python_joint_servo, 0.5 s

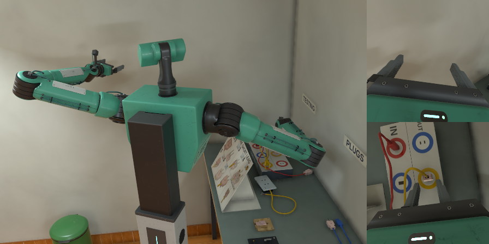R joints 36 53 -48 91 59 -57 3, 655 -360 119, 43 20 -88, 43 -90 0, 38. L joints 55 137 -52 138 -26 -9 -51, 421 499 636, 100 -3 -7, -5 -97 -22, 110. Torso joints 760. Base. Camera -1217 -631 1165, 83 37 -42, 38 -92 -7
right.servo_j([0.628, 0.920, -0.843, 1.592, 1.022, -0.996, 0.057])
right.gripper.move(0.038)
left.servo_j([0.955, 2.392, -0.909, 2.415, -0.447, -0.154, -0.889])
left.gripper.move(0.110)
torso.move(0.760)
base.move(0.000, 0.000, 0.000)

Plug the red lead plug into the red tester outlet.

right.servo_j([0.626, 0.968, -0.824, 1.659, 1.045, -1.027, 0.078])
left.servo_j([0.953, 2.391, -0.908, 2.415, -0.447, -0.155, -0.889])
